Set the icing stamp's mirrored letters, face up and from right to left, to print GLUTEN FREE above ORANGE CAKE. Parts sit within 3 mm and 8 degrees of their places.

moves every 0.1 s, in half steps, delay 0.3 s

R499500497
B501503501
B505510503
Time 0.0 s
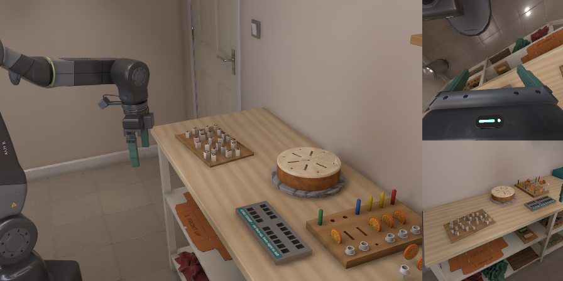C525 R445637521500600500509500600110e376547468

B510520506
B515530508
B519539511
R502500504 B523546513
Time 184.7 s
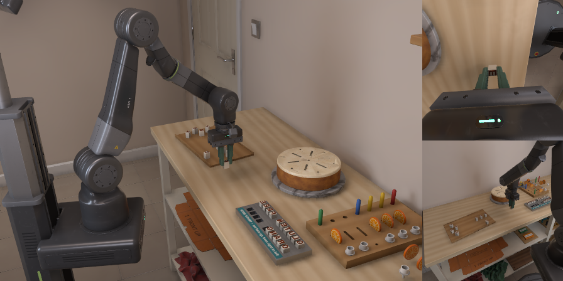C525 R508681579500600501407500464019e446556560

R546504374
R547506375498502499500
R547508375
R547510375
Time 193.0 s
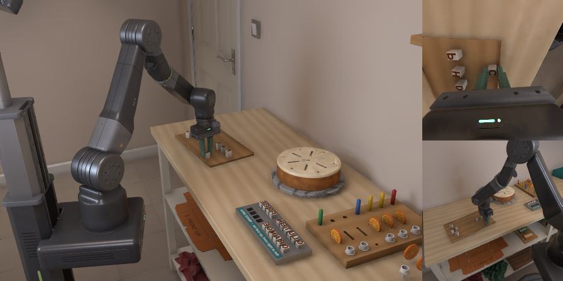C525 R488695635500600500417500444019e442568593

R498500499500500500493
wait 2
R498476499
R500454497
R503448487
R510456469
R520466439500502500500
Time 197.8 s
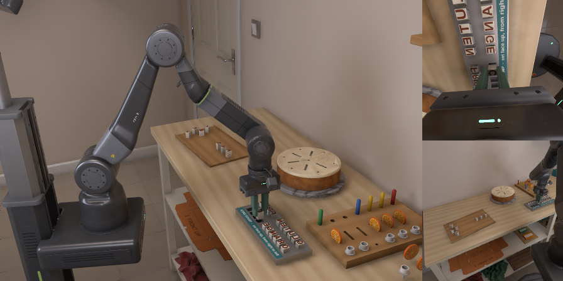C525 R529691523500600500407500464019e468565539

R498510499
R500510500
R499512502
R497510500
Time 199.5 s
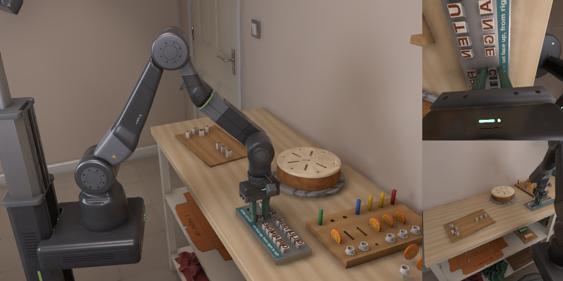C525 R528693524500600500407500464027e468565539

R469484620500484500500
R469486628500480500500
R467488629500478500500
R467490629502478501500
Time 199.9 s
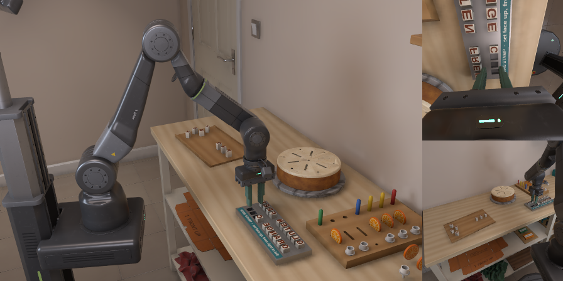C525 R525687540500600500409500459027e460561548

R467492629503480500500
R469494628503480500500
R469496628502478501500
R470496629502478501500
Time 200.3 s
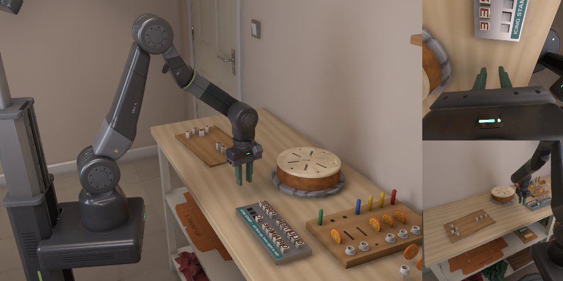C525 R518685568500600499416500446027e454560560

R469498630500478500500
R467498629501478498500
R469498628503480500500
R470498626502480501500
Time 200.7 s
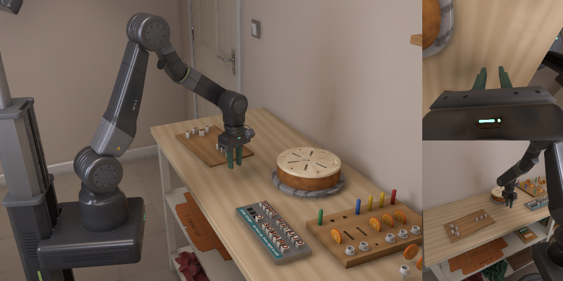C525 R512684596500600499425500433027e451561572

R469500628502478501500
R469500628502478501500
R469500628503480500500
R470502626501480498500
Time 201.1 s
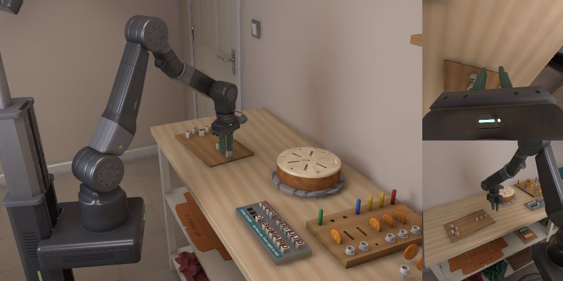C525 R506684624500600499437499423027e448566585

R470502626500478500500
R470504626502478501500
R468504625503480500500
R467506626503480500500
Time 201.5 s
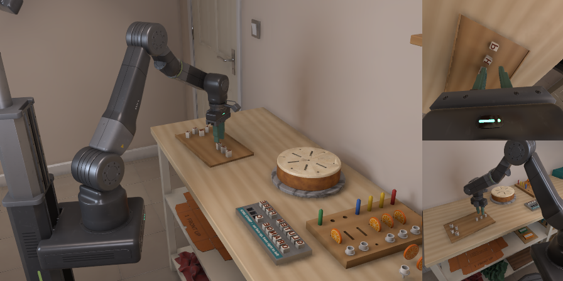C525 R499685651500600499450499414027e446574600

R468506625502480501500
R472508615500484500500
R476510597501488498500
R482512571
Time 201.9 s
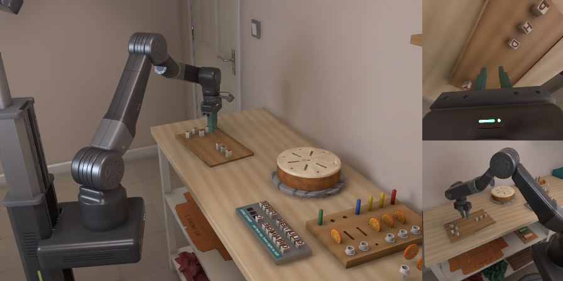C525 R493686679500600500464500407027e444587615

R488510545
R493506520502500501500
hold
R498498499
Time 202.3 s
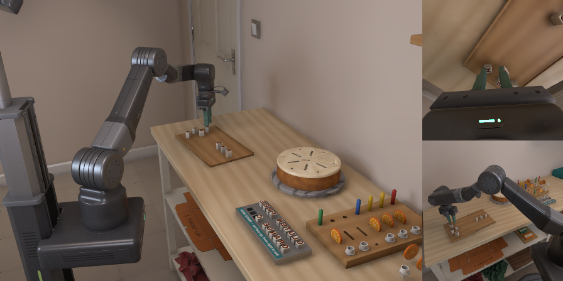C525 R489689699500600500471500404027e442600625

hold
hold
hold
hold
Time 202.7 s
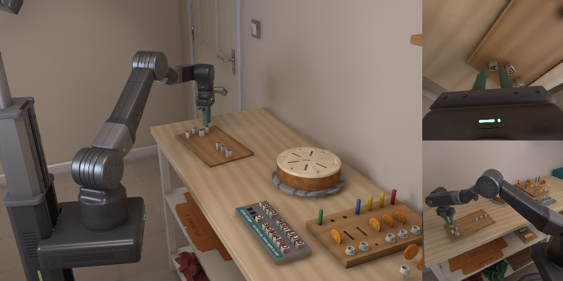C525 R488690700500600500471500404027e442601625

hold
hold
hold
R501496496
R500496494
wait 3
R498512499
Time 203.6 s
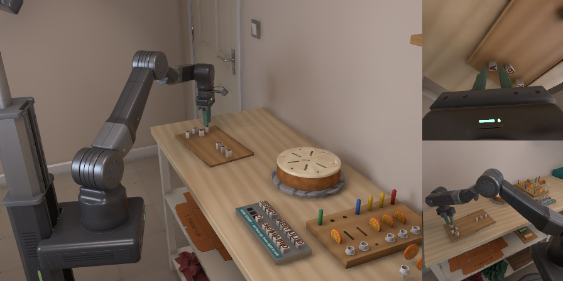C525 R488689700500600500471500404027e442600625

R500524497
R500528497
R500520497500500500486
R498512499
R498506499
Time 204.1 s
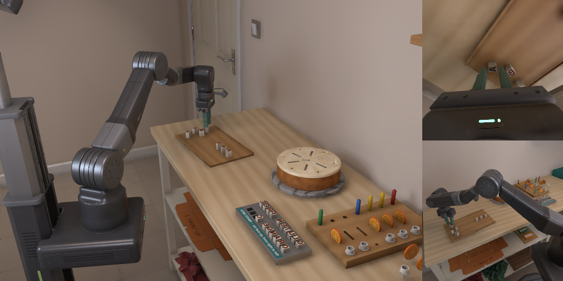C525 R488693700500600500471500404027e442602626

hold
hold
hold
hold
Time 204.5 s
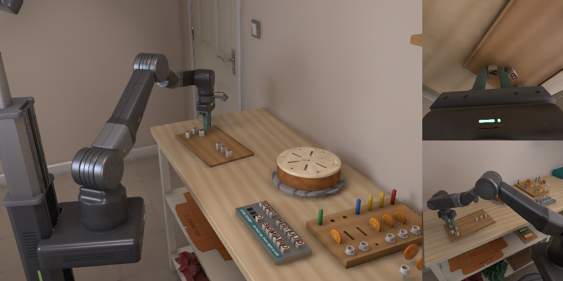C525 R488696700500600500471500404022e443603626

R498498499501500498493
hold
R498498496500500500500
hold
R500494497
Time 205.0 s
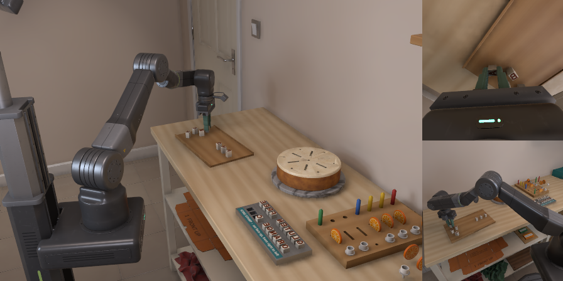C525 R488696700500600500471500404019e442603626

R498474499
R500454497
R502450486
R506458468
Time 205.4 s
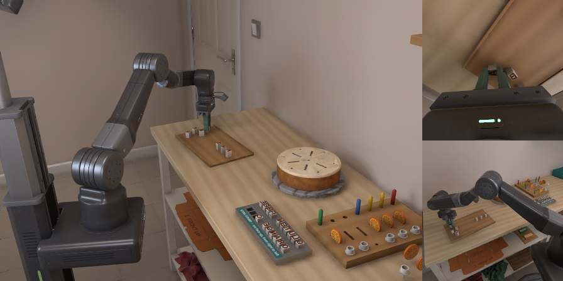C525 R488694700500600500471500404019e442602626

R512468437500504500500
R520474407500510500500
R527480384500516500500
R528486377500518500500
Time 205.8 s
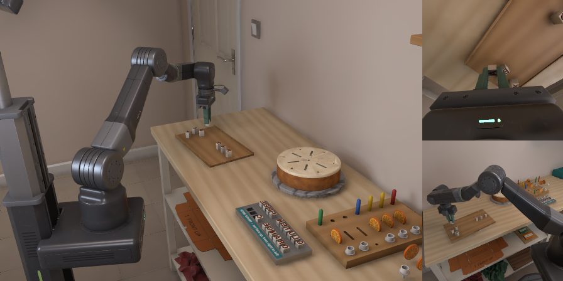C525 R490685693500600500470500405019e442593620

R527490374500520500500
R527490374497520500500
R527490374497520500500
R527492374500522500500
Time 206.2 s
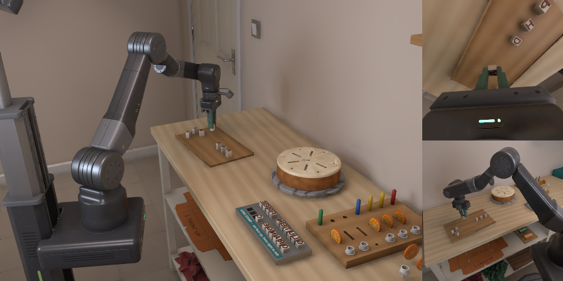C525 R496682668500600501458501409019e444578605

R527494374500522500500
R527496374498520499500
R526496376498520499500
R526496376500520500500
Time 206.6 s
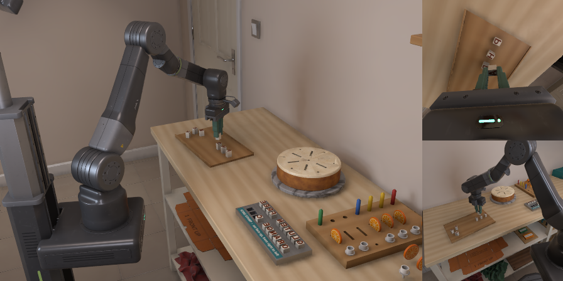C525 R501681641500600501444501417019e446568590

R527498374500520500500
R527500374497522500500
R529500375498522499500
R529500375498520499500
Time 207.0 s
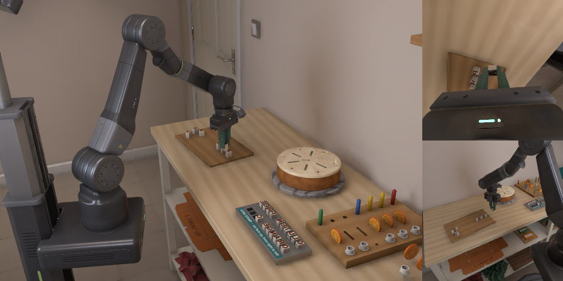C525 R507681614500600501432501427019e447562577

R527500374500520500500
R526502376500522500500
R527502374498522499500
R529504375498520499500
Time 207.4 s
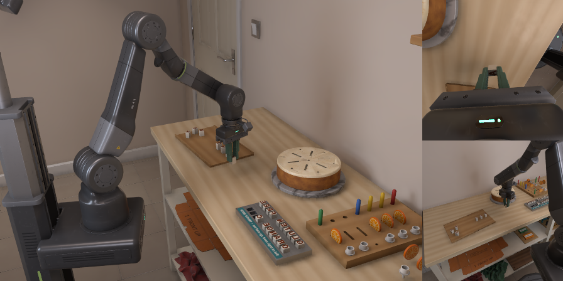C525 R513681588500600501421501438019e450559565

R529506375497520500500
R528508377497520500500
R528510377498520499500
R527512381500518500500
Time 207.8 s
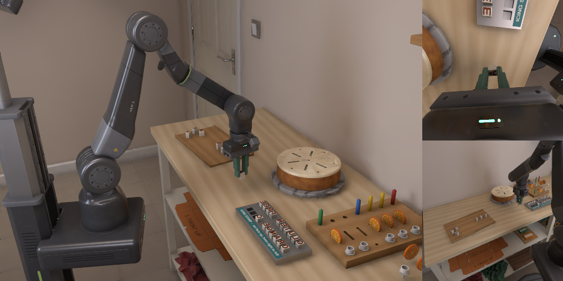C525 R519682561500600501413500451019e454558554

R522512396500514500500
R518514416498508499500
R512518445
R506518471
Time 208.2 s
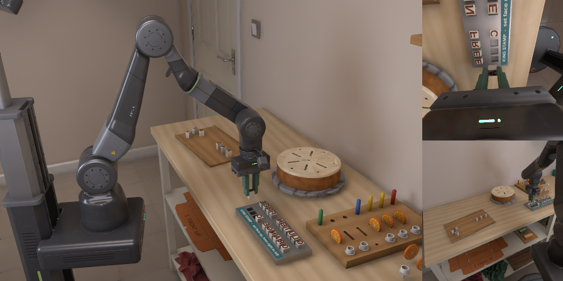C525 R525685536500600501407500463019e460560544

R502512488
hold
hold
hold
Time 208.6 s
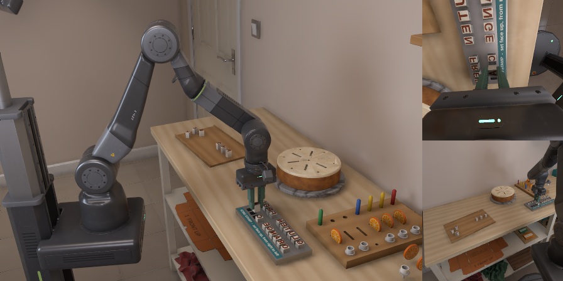C525 R527688528500600500407501464019e464562541

hold
hold
R497498503
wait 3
R497502500
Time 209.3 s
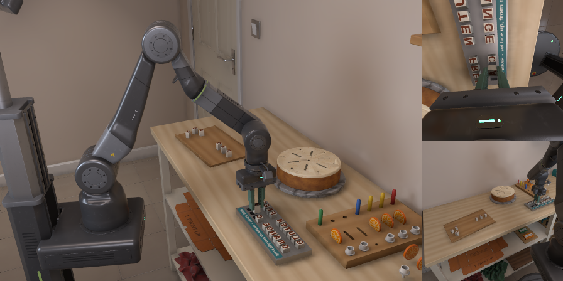C525 R527688528501600500407501464019e464562541

R497506500
R498510499
R498510499
R498510499
R499510502
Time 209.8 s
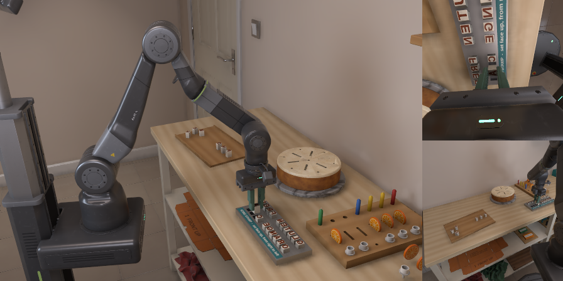C525 R527689528500600500407500464019e465563541

R499510502
R497510500
R498510499
R498510499
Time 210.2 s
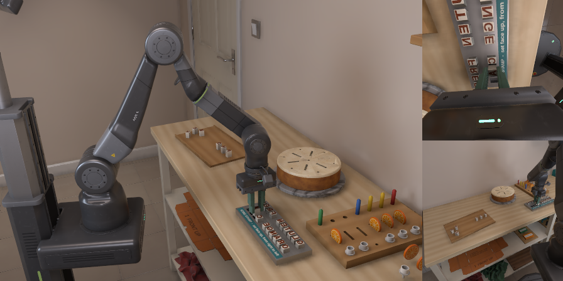C525 R527692528500600500407500464019e467564541

R499510502
R497510500
R497510500
R498506499
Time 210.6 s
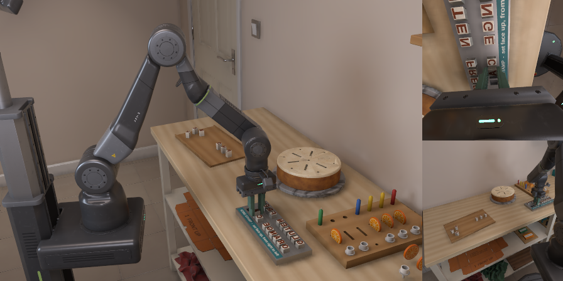C525 R527695528501600500407501464019e468565541

hold
hold
R498500499500500500510
R498500499500500500508
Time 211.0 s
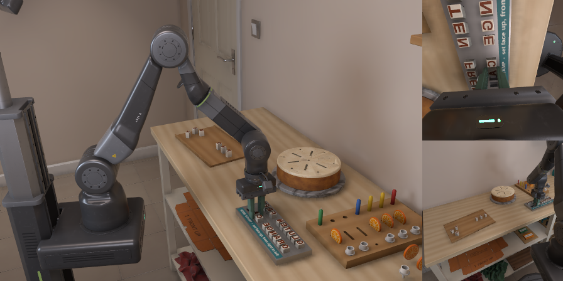C525 R527696528500600500407501464019e469566541

hold
hold
R499492502
R499474502
R495462509
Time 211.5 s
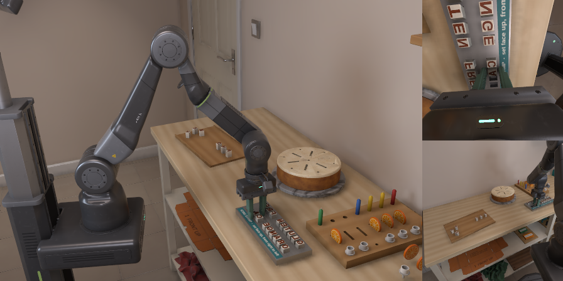C525 R527696528500600500407500464029e469566541

R485464534
R474470562500496500500
R464478590500490500500
R457482607500486500500
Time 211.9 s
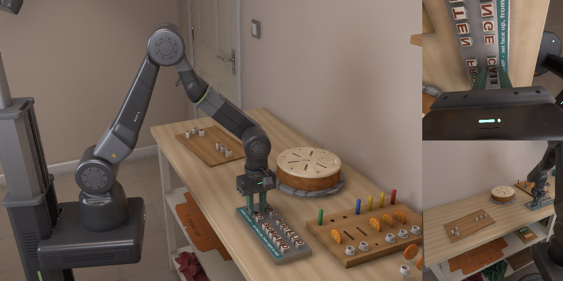C525 R526691530501600500407501464027e464563543

R455486616500482500500
R452488616500480500500
R452490616502480501500
R453492618502480501500
